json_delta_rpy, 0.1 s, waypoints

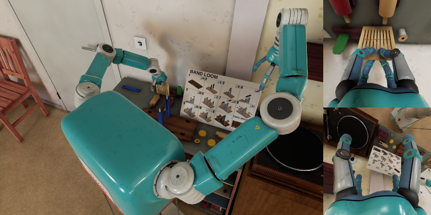R 525 -247 555, 0 0 -100, 1 100 0, 126, tips 0 -73 123, 72 0 123, 0 72 123, -72 0 123. L 582 437 112, 38 15 -91, -87 41 -29, 13, tips 0 12 124, 13 0 124, 0 -14 124, -13 0 124. Base. Camera -191 -486 1125, 44 54 -72, 72 -69 -8

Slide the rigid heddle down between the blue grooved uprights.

{"right": {"position": {"x": -0.7, "y": 0.5, "z": -0.3}, "rotation": {"roll": -0.1, "pitch": 0.2, "yaw": 0.3}, "thumb": {"thumb_x": 0.0, "thumb_y": 0.1, "thumb_z": 0.0}}, "left": {"position": {"x": 0.0, "y": 0.0, "z": 25.0}, "grip": 0.00, "thumb": {"thumb_x": 0.0, "thumb_y": -17.5, "thumb_z": -11.3}, "index": {"index_x": -27.0, "index_y": 0.0, "index_z": -18.9}, "middle": {"middle_x": 0.0, "middle_y": 26.3, "middle_z": -18.2}, "ring": {"ring_x": 27.0, "ring_y": 0.0, "ring_z": -19.1}}, "base": {"forward": -0.3, "left": 0.0, "turn_left": 0.0}}
